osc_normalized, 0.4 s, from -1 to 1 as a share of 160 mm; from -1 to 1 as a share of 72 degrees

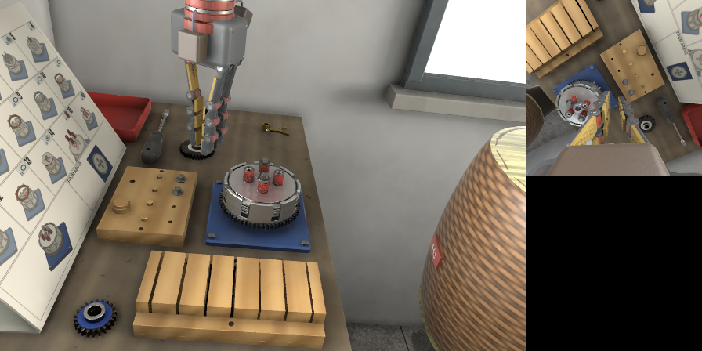R 600 18 955, 0 -1 -100, 96 -26 0, 16. Base. Camera 432 551 1256, 11 -83 -55, -97 -20 12

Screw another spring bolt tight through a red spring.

[0.133, 0.033, -0.199, 0.000, -0.001, 0.624, 0.76, 0.000, 0.000, 0.000]
